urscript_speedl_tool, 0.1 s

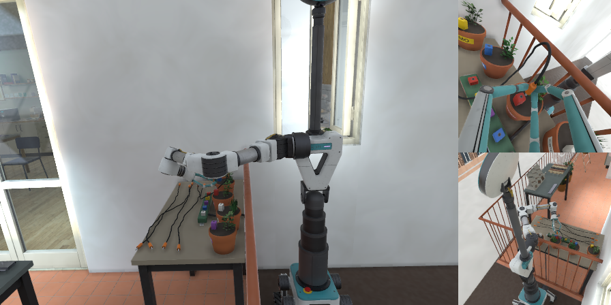R -114 556 1414, 77 48 42, 49 -4 -87, 6, tips 0 -21 197, 4 2 199, -3 1 199. Base. Camera 746, -2 27 96, 100 6 0

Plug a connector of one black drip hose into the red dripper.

speedl(in_tool([-0.040, -0.008, 0.029, 0.00, 0.10, 0.00]), a=5)
rq_move(189)
set_thumb([0.000, 0.000, 0.000])
set_index([0.000, 0.000, 0.000])
set_middle([0.000, 0.000, 0.000])
set_base([0.000, 0.000, 0.00])
